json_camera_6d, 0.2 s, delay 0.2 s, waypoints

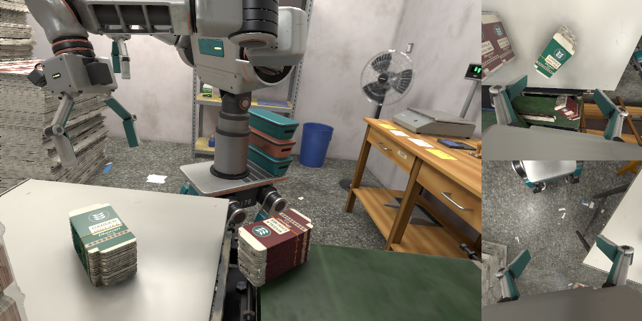R -406 -287 926, -9 92 38, 53 37 -76, 144. L -254 -9 521, 22 96 20, 33 -26 91, 144. Camera 413, 9 -92 -38
{"right": {"position": [-0.406, -0.287, 0.926], "rotation": [0.843, -0.136, 0.520, 0.530, 0.369, -0.763], "gripper": 0.144}, "left": {"position": [-0.254, -0.009, 0.521], "rotation": [-0.920, 0.130, 0.369, 0.327, -0.263, 0.908], "gripper": 0.144}}

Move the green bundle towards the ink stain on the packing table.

{"right": {"position": [-0.406, -0.287, 0.926], "rotation": [0.843, -0.138, 0.520, 0.531, 0.369, -0.763], "gripper": 0.144}, "left": {"position": [-0.279, 0.056, 0.520], "rotation": [-0.735, 0.154, 0.661, 0.628, -0.214, 0.748], "gripper": 0.144}}
